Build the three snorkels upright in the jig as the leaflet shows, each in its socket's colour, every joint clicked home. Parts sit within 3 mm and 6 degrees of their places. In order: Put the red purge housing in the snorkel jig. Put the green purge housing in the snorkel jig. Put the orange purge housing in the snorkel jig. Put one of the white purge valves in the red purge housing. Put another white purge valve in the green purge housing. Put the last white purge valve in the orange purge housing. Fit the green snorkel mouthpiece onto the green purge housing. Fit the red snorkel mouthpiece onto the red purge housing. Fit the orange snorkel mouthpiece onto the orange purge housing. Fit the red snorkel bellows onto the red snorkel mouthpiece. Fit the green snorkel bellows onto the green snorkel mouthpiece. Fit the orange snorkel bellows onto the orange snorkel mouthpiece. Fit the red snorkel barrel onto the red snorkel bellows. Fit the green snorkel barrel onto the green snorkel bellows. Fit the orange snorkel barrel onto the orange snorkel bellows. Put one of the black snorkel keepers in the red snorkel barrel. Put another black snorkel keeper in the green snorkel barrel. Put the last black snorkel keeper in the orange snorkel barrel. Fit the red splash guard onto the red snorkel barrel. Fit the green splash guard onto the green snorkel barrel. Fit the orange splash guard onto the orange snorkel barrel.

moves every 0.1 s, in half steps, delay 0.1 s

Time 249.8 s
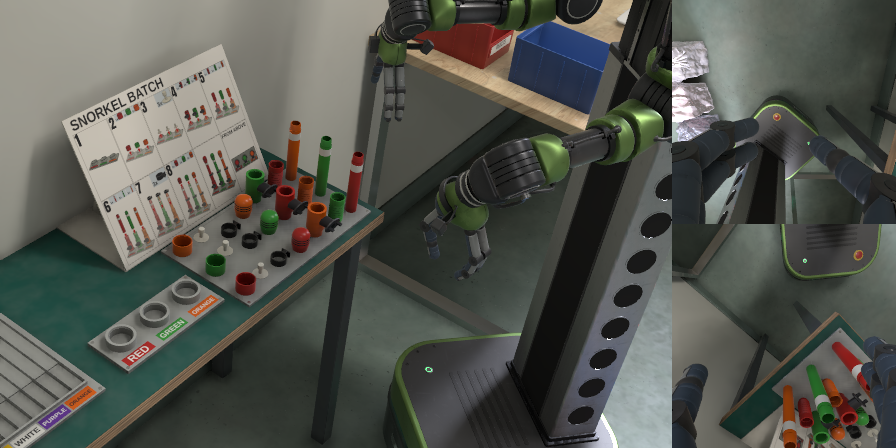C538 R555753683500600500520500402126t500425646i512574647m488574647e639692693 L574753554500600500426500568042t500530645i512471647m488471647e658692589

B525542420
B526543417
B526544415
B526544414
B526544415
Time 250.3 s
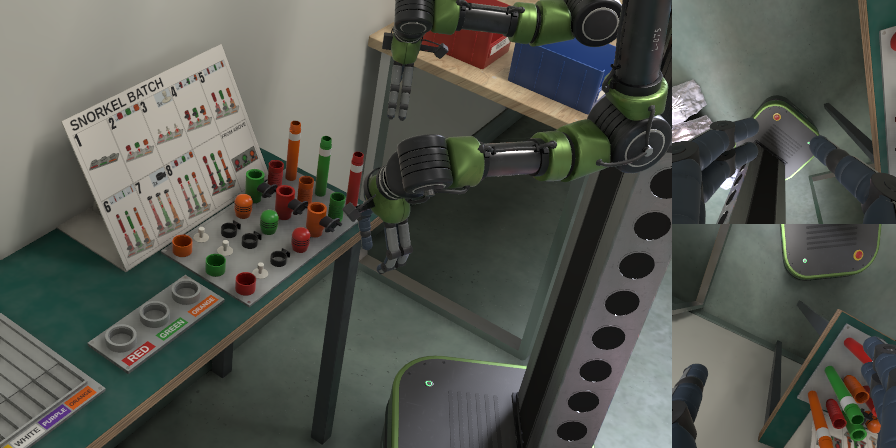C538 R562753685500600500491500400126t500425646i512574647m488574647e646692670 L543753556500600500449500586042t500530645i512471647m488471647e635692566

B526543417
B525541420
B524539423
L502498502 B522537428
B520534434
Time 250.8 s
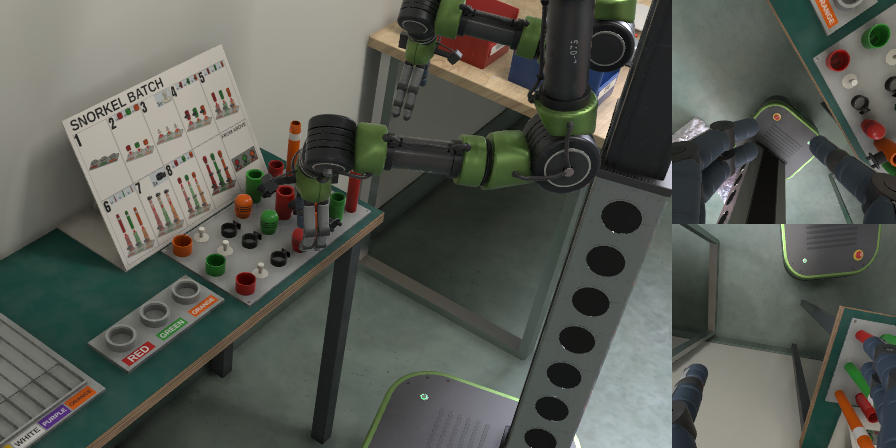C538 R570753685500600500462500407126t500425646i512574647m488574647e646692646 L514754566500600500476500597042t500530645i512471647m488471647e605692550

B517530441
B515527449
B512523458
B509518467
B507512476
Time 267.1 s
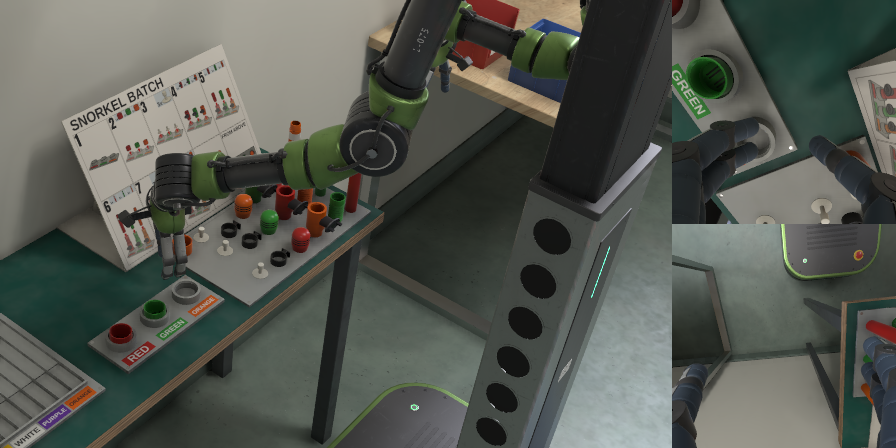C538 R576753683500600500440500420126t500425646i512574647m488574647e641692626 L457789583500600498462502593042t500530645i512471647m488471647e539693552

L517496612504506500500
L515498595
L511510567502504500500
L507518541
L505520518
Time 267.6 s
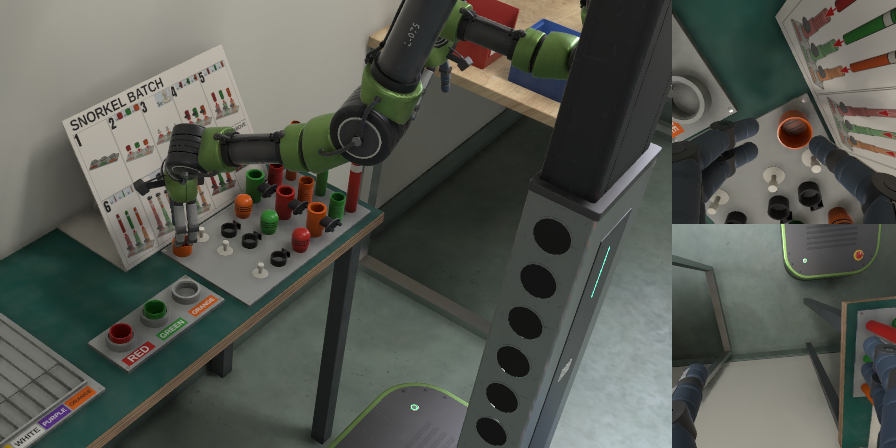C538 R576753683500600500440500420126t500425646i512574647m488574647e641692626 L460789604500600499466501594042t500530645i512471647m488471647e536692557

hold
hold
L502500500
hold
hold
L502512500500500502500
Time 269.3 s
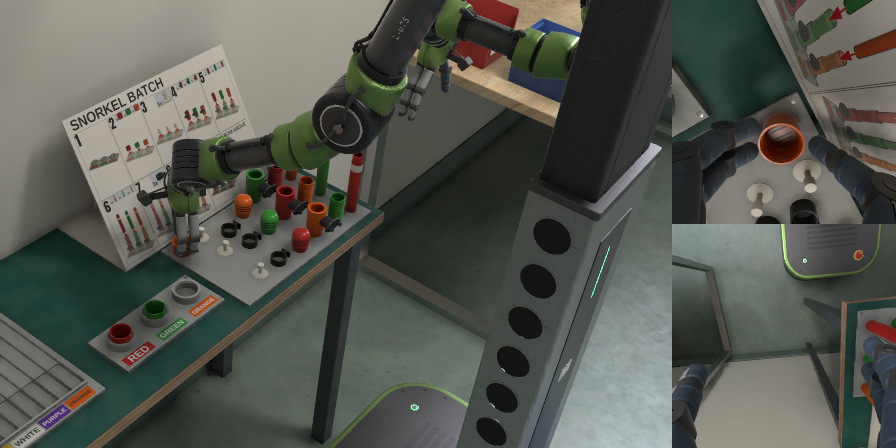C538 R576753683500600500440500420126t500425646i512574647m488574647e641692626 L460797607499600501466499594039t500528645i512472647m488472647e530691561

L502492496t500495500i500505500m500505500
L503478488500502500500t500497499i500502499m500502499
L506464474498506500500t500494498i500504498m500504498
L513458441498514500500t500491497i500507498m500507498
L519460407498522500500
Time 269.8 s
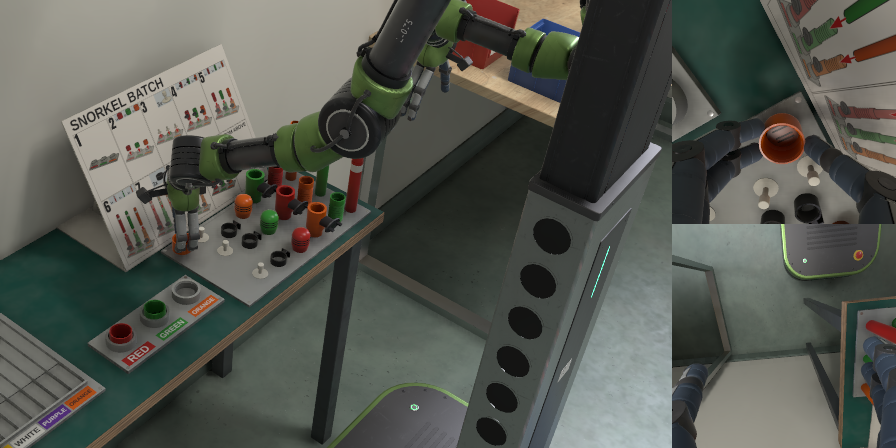C538 R576753683500600499440500420126t500425646i512574647m488574647e641692626 L460794605500600500468500595032t500524645i512476646m488476646e532691559

L525466382498528500500
L526470372498532500500t500492498
L525476380498530500500i500507498
L522482395498526500500
L516498425498518500500
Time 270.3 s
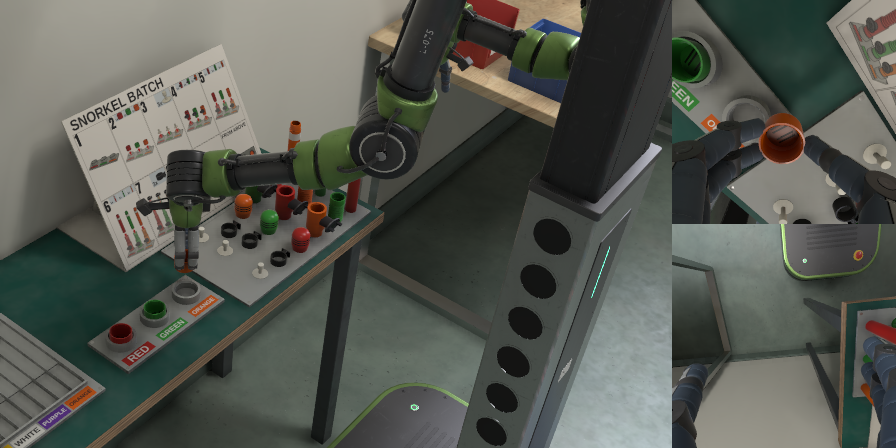C538 R577753683500600500440500420126t500425646i512574647m488574647e641692626 L464788583499600500485500599030t500524645i512476646m488476646e543694552

L512514453
L506518476498506498500
hold
hold
hold
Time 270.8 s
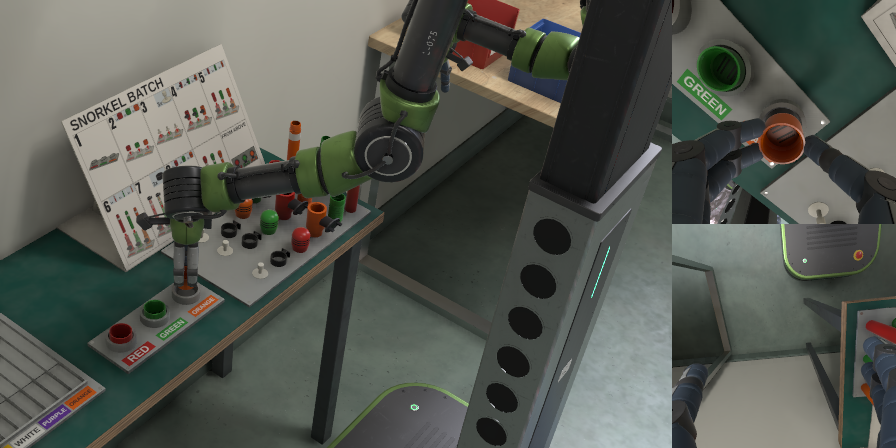C538 R576753683500600499440500420126t500425646i512574647m488574647e641692626 L466790576500600499492501600030t500524645i512476646m488476646e544694550

hold
L504506498498500502500
L504512498498500504500
L504520498
L502526498500500504500
L502528500
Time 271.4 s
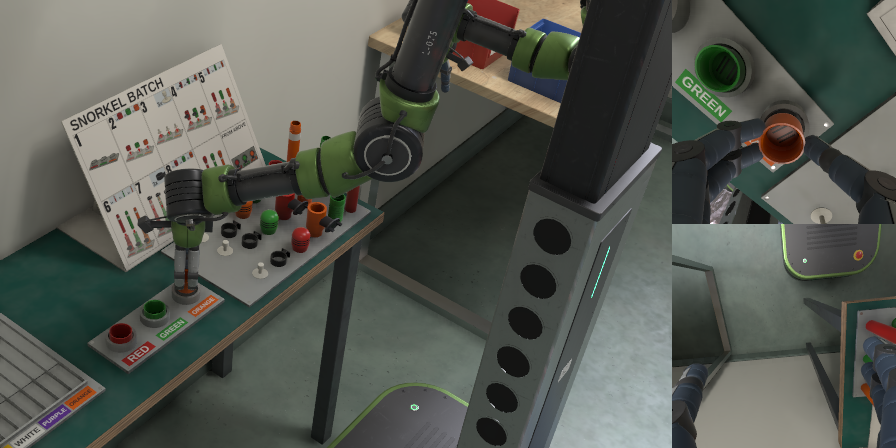C538 R576753683500600500440500420126t500425646i512574647m488574647e641692626 L466792575499600498492502600030t500524645i512476646m488476646e544694550

L502526500
L502518500
hold
hold
hold
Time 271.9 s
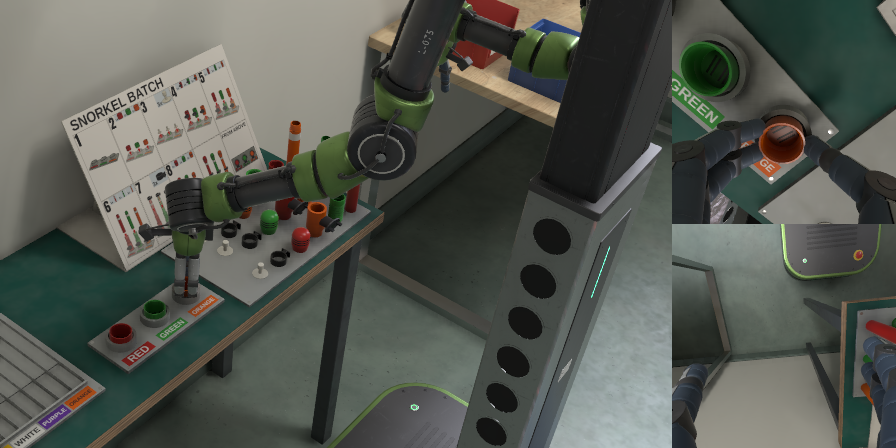C538 R576753683500600500440500420126t500425646i512574647m488574647e641692626 L466796575498600498492502600030t500524645i512476646m488477646e541694550

L502500498
hold
Lt500494499i500505499m500505499
Lt500498500i500502500m500502500
L502498498t500501500i500499500m500499500
L502496500t500502500i500498500m500497500
L502492500t500503500i500496500m500496500
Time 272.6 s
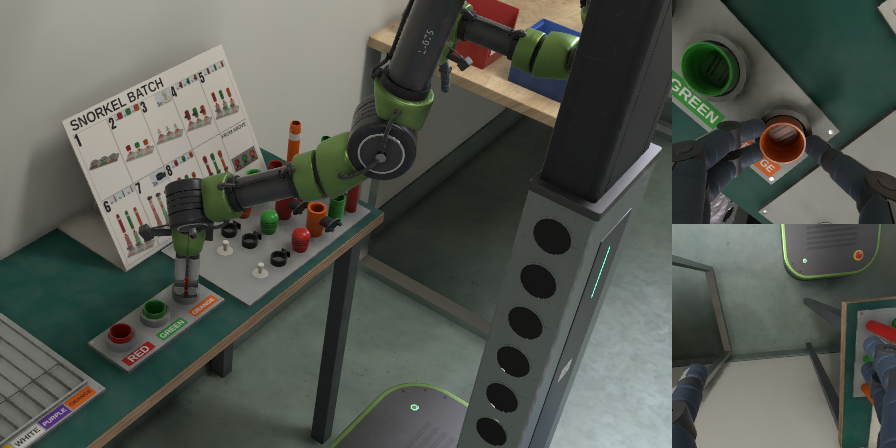C538 R576753683500600500440500420126t500425646i512574647m488574647e641692626 L466796575498600498492502600032t500525645i512476646m488477646e541694550

L502476504500498500500m500496500
L507460511t500502500
L519458540502490500500t500502500i500498500m500498500
L535466571502484498500t500502500
L549478598502478498500m500499500
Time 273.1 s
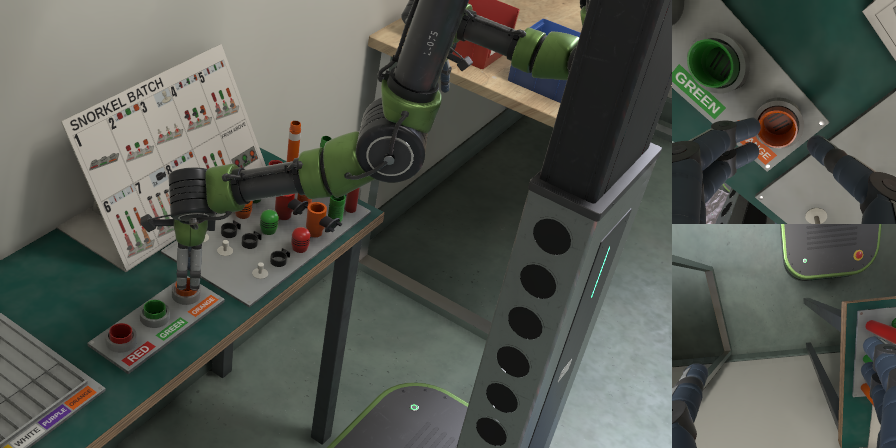C538 R576753683500600500440500420126t500425646i512574647m488574647e641692626 L467791578498600498489502599040t500529645i512472646m488472646e545694550

L556486613502474498500t500501500
L557490617502474500500
L558492613504474500500
L550494602504478500500
L546498586504480498500
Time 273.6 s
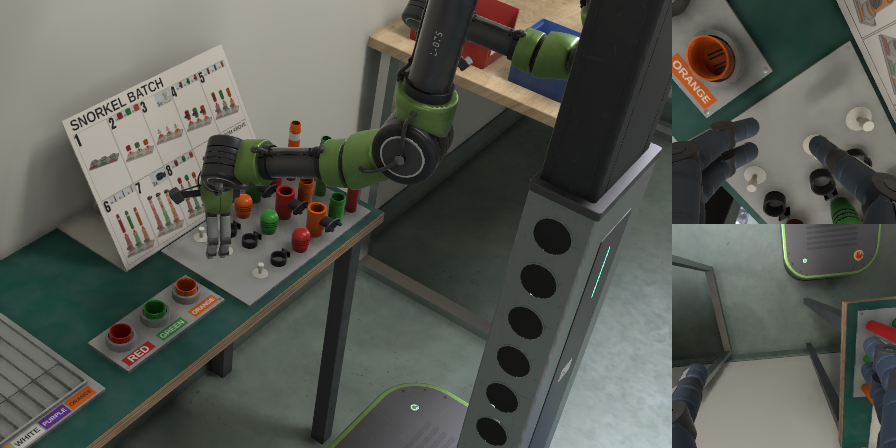C538 R576753683500600500440500420126t500425646i512574647m488574647e641692626 L477789599499600498473502596042t500530645i512471646m488471646e552695550

L531508561
L521518536502492500500
L511520517502496500500
hold
hold
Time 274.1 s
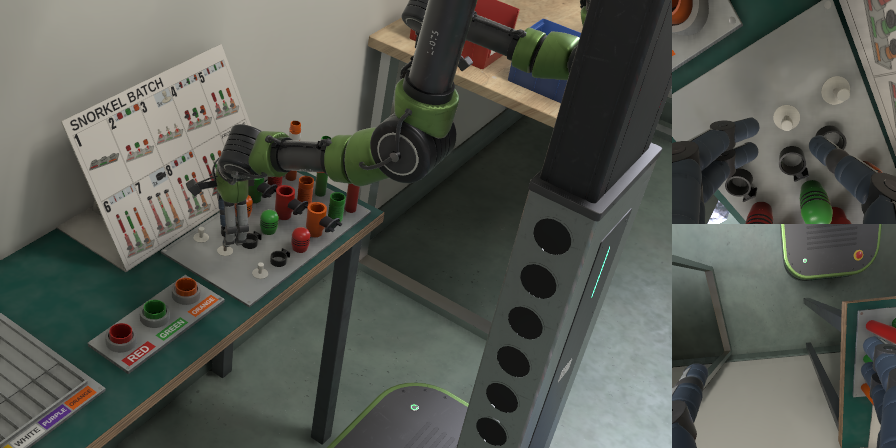C538 R576753683500600500440500420126t500425646i512574647m488574647e641692626 L482791609500600499466501594042t500530645i512471646m488471646e552695551

hold
hold
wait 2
L500510500t500492500i500508500m500508500
L500522502t500499500i500501500m500501500
L500530502t500495499i500504499m500504499
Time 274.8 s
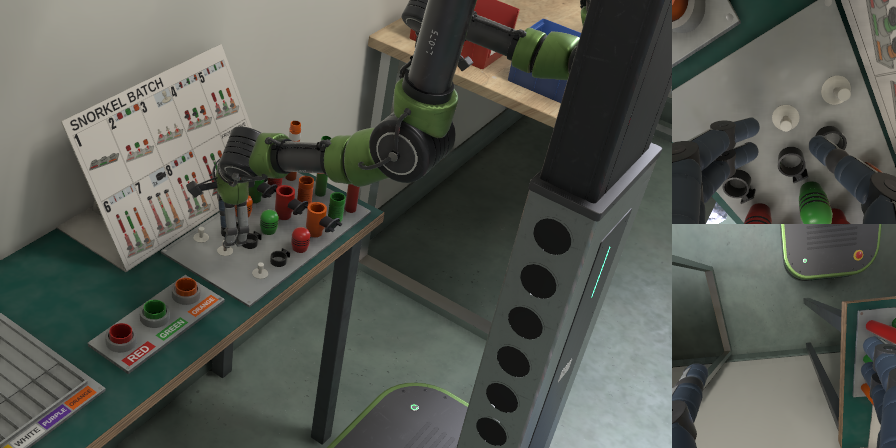C538 R576753683500600499440500420126t500425646i512574647m488574647e641692626 L482792609500600500466500594039t500529645i512472646m488472646e552695551

L500530500t500495500i500505500m500505500
L500522500t500496500i500504500m500504500
Lt500497501i500504501m500503501
L502504498t500496500i500504500m500504500
Lt500499500i500501500m500500501
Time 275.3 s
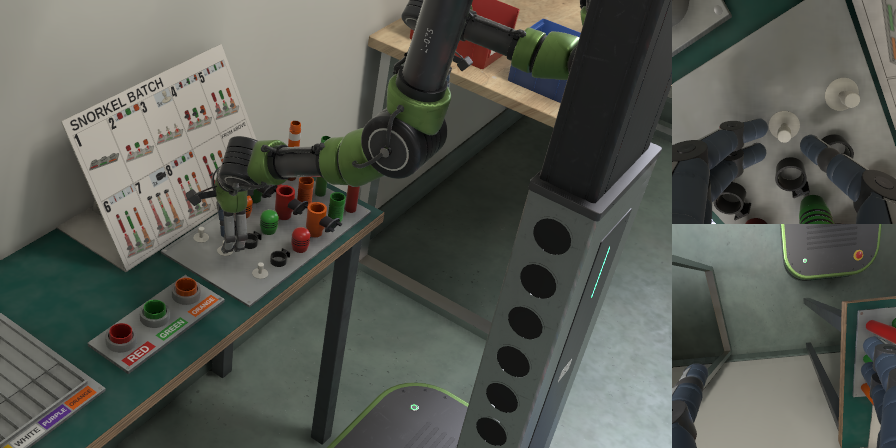C538 R576753683500600500440500420126t500425646i512574647m488574647e641692626 L482797609500600500466500594027t500522645i512478646m488478646e549695553

Lt500496499i500503499m500504499
Lt500498500i500502500m500503500
Lt500497499m500503499
Lt500496500i500504500m500504500
Li500504500m500504500
Lt500497501i500505500
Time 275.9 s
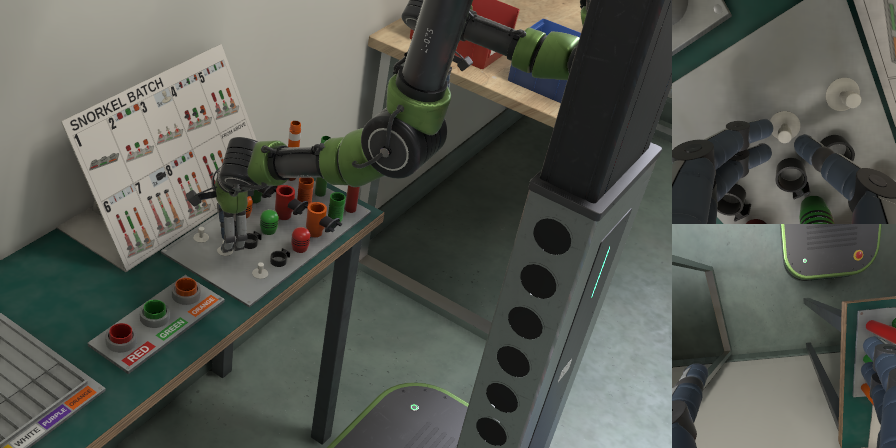C538 R576753683500600499440500420126t500425646i512574647m488574647e641692626 L482797609500600500466500594016t500517645i512483646m488483646e549695553

Lt500497500i500504500m500504500
Lt500496500i500505500m500504500
Lt500499500i500501500m500501500
Lt500496499i500503499m500502499
L500496498t500495498i500503499m500503499
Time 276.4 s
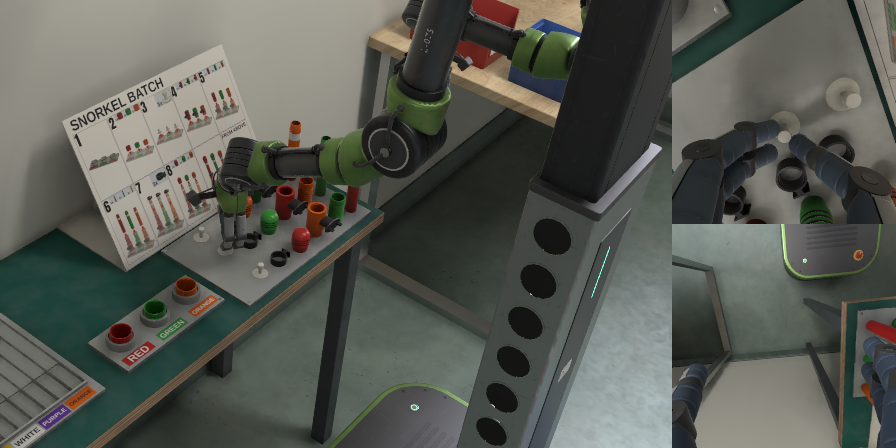C538 R576753683500600500440500420126t500425646i512574647m488574647e641692626 L482797609500600500466500594008t500513645i512488647m488488646e549695553

L497480492i500504499
L490464479
L474456452i500505498
L456458420m500501500
L440464395498500498500
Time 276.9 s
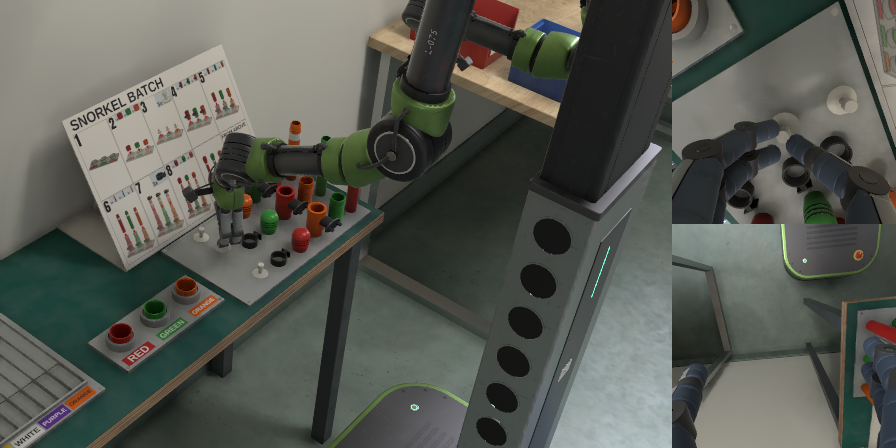C538 R576753683500600499440500420126t500425646i512574647m488574647e641692626 L481793607500600500466500594004t500510644i512488647m488491645e551695552

L433468380
L429474374496500498500
L428476372
L428482372496500500500
L428486372
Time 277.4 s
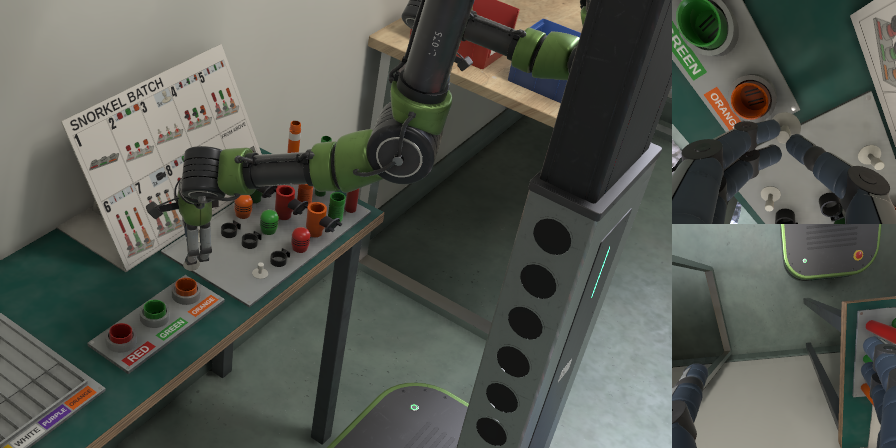C538 R576753683500600499440500420126t500425646i512574647m488574647e641692626 L467787583501600499466501594004t500510644i512488646m488491645e549695550

L428488370496500500500
L428490370496500500500
L428490372496500500500
L431492376496500500500
L436494389496500500500
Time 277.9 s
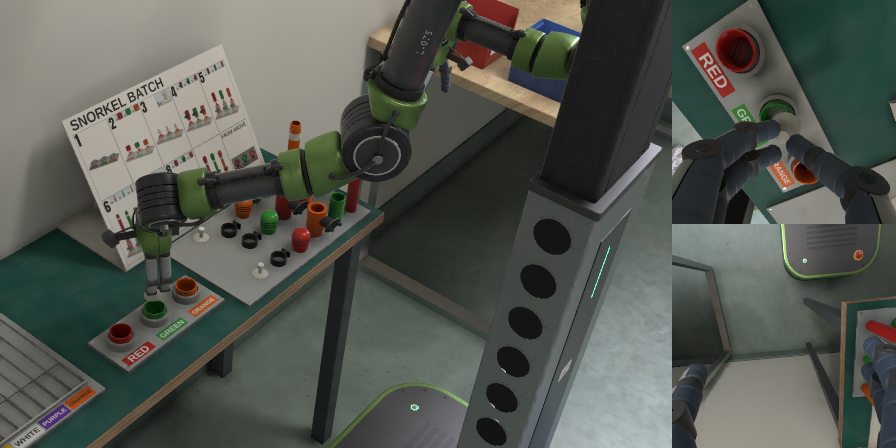C538 R576753683500600500440500420126t500425646i512574647m488574647e641692626 L453785559501600497466503594004t500510644i512488646m488491645e538693548

L447498404
L463510431
L479520458498500500500
L490520479
L497512492
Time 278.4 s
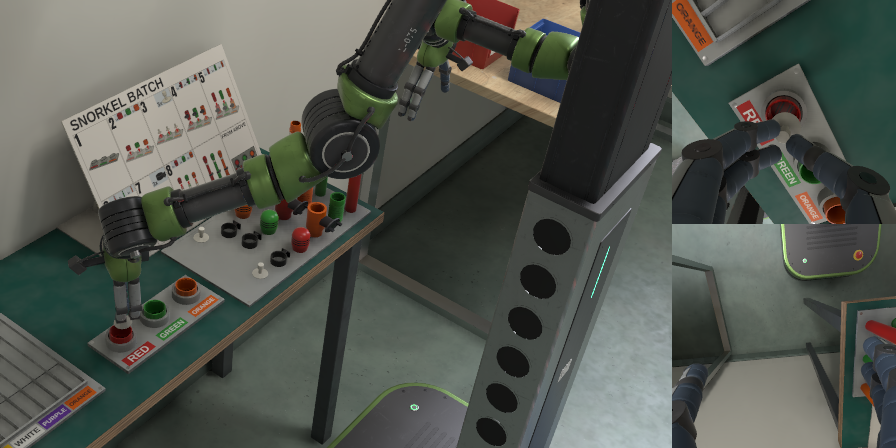C538 R576753683500600500440500420126t500425646i512574647m488574647e641692626 L444787544502600496466504594004t500510644i512488646m488491645e525689543

hold
hold
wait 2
L502504500
L502510502498500500500
L502516502t500498500i500506498
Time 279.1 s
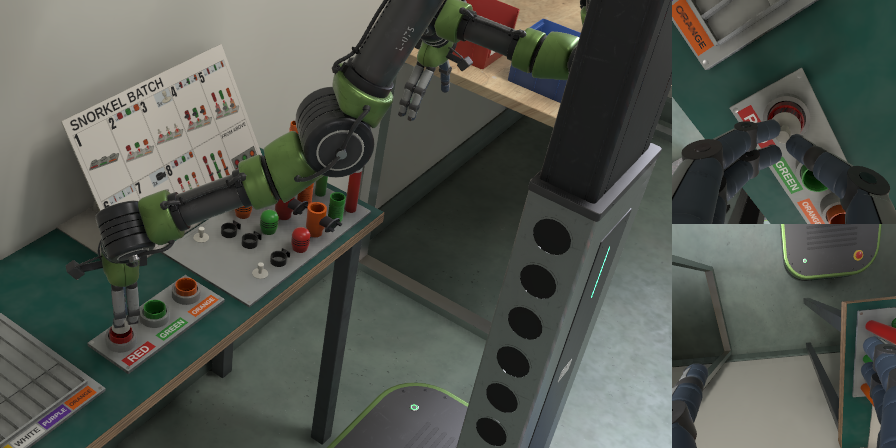C538 R576753683500600500440500420126t500425646i512574647m488574647e641692626 L443788543502600496466505594004t500510644i512488646m488491645e522689543

L502520500
L502524500
L504524500
L502516500
hold
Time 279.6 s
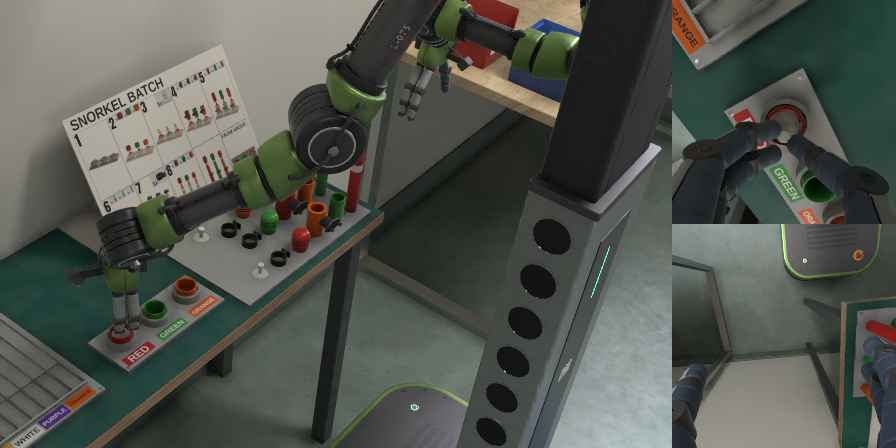C538 R576753683500600500440500420126t500425646i512574647m488574647e641692626 L443792543502600495466506594004t500511645i512489646m488491645e519687542

hold
hold
hold
Li500504499m500501500
Lt500499500i500501500m500501500
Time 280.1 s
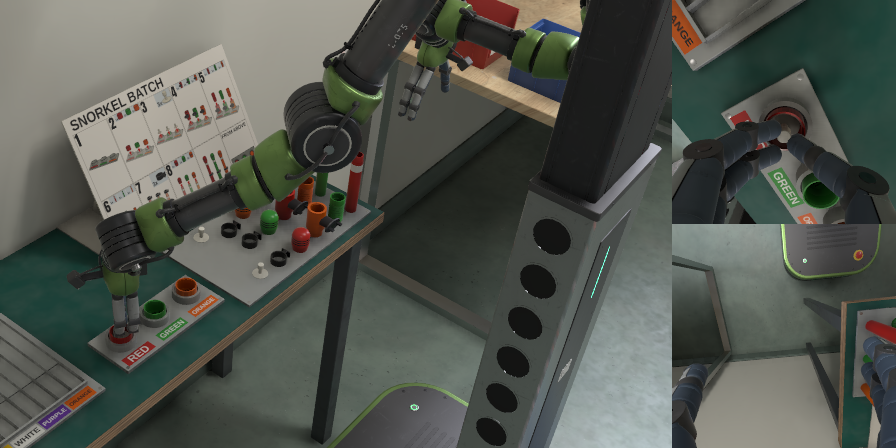C538 R576753683500600500440500420126t500425646i512574647m488574647e641692626 L443794543502600495466505594004t500511645i512489646m488491645e518687542

L502496500t500501500i500499500m500499500
L502492500t500503500i500498500m500497500
L506474504t500504500i500497500m500495500
L517458511500502500500t500505500i500496500m500495500
L541458535502508502500t500504500i500496500m500494501
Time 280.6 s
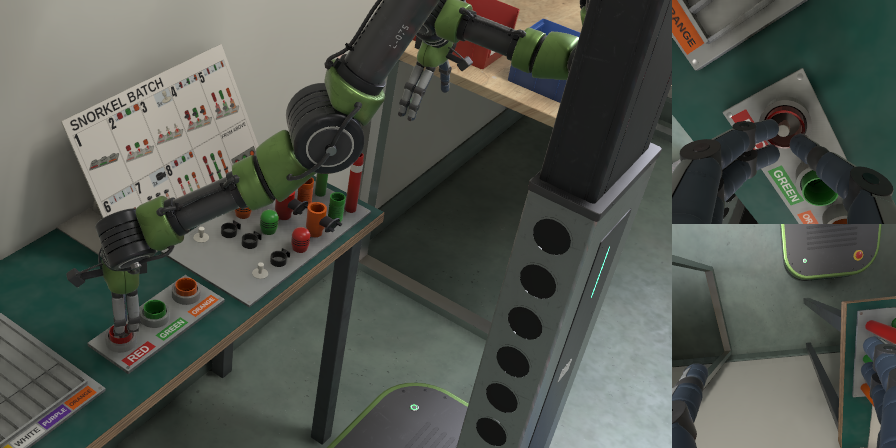C538 R576753683500600500440500420126t500425646i512574647m488574647e641692626 L443792544502600495466505594010t500515645i512486647m488489645e519687542

L570470560502512502500t500503500
L594486581502516500500i500498500m500496501
L607494593502518500500
L611498597504518500500
L613500599504520500500
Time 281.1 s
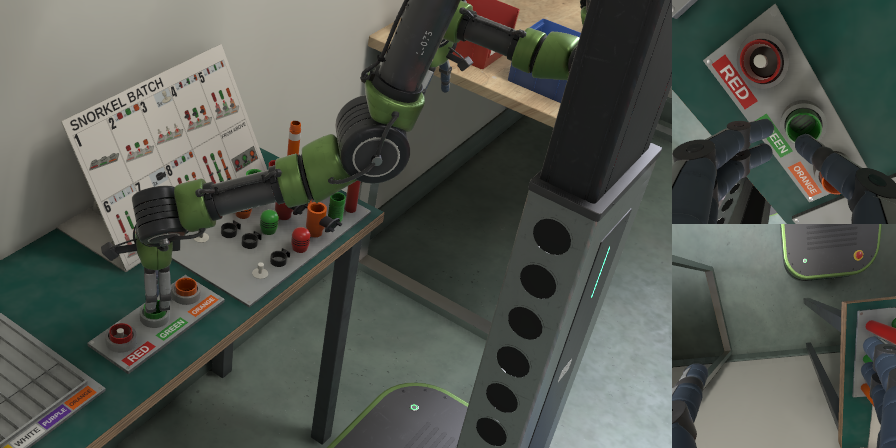C538 R576753683500600500440500420126t500425646i512574647m488574647e641692626 L455788554501600495473505596018t500518645i512483647m488483646e537693547

L613500599504520500500
L613500597504520500500
L613500597504520500500
L613500597504520500500
L611500595504520500500
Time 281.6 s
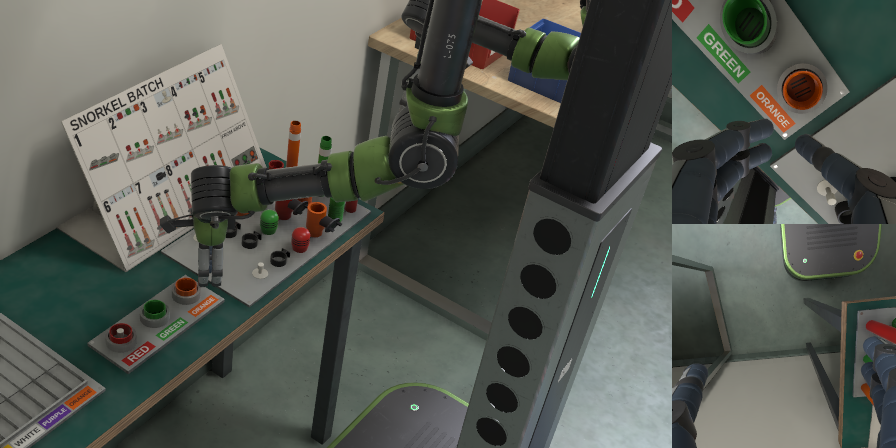C538 R576753683500600500440500420126t500425646i512574647m488574647e641692626 L478788575500600497487503599018t500518645i512483647m488483646e556695549

L607502593504518500500
L596502582504516500500
L583506571504514500500
L560514551504510498500
L538522531
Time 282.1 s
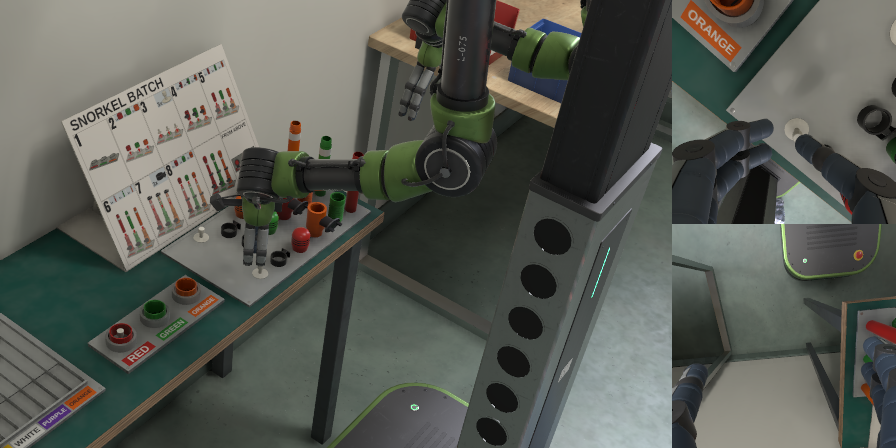C538 R577753683500600500440500420126t500425646i512574647m488574647e641692626 L497788591499600499498501600018t500518645i512483647m488483646e568694544

L521522516
L508514507502502500500
hold
hold
hold
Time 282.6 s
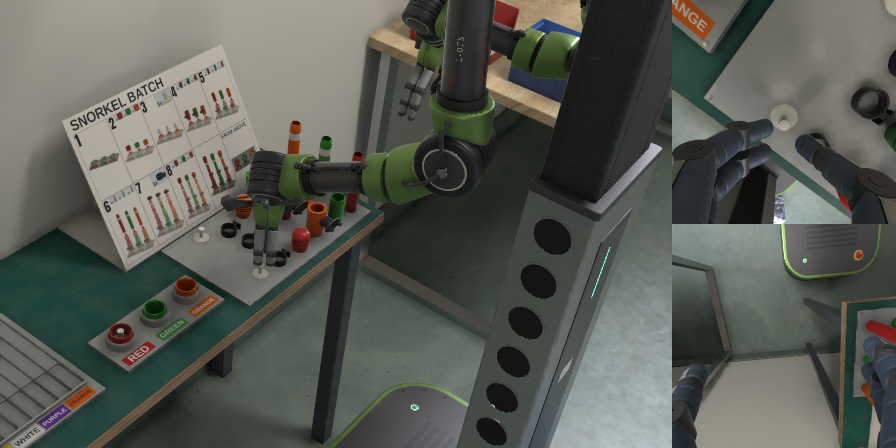C538 R576753683500600500440500420126t500425646i512574647m488574647e641692626 L500792594500600500500500600018t500518645i512483647m488483646e568694543

hold
hold
hold
L500500498
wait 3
L500512498
L500524498
L500532498
L500532498
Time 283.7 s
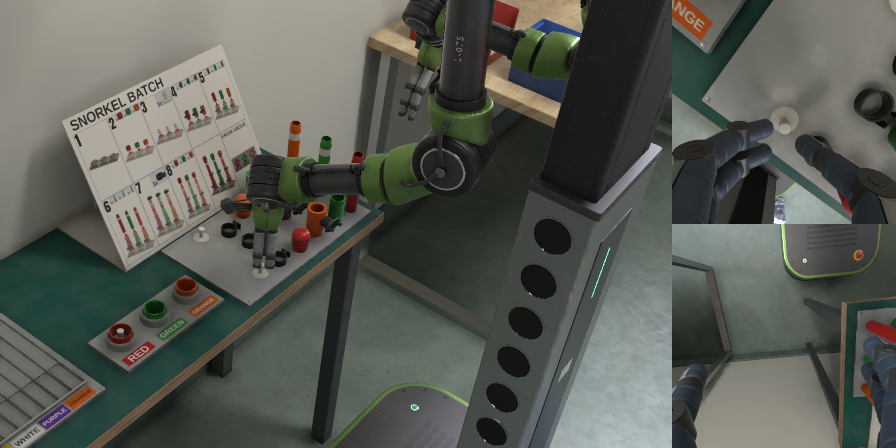C538 R577753683500600500440500420126t500425646i512574647m488574647e641692626 L500794594500600500500500600018t500518645i512483647m488483646e567694543

L502522498
L502514498
hold
hold
hold
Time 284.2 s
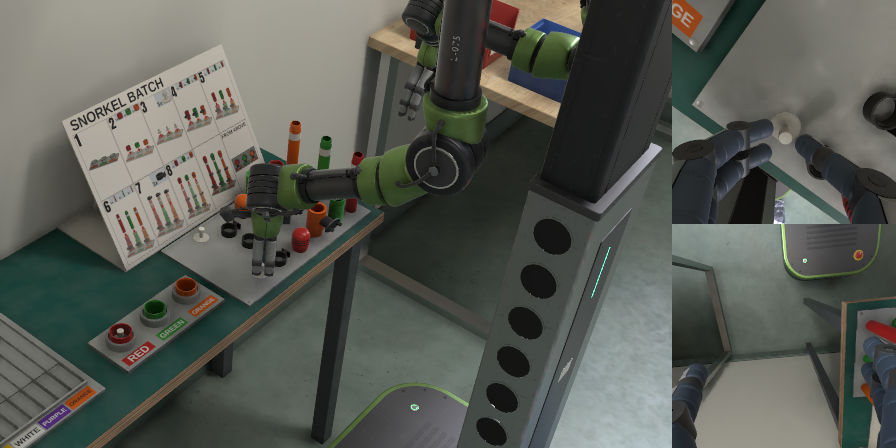C538 R576753683500600500440500420126t500425646i512574647m488574647e641692626 L500797594500600500500500600018t500518645i512483647m488483646e565694544

hold
Lt500495500i500505500m500504500
hold
Lt500495500i500505500m500505500
Lt500496500i500504500m500505500
Lt500498499i500503499m500502499
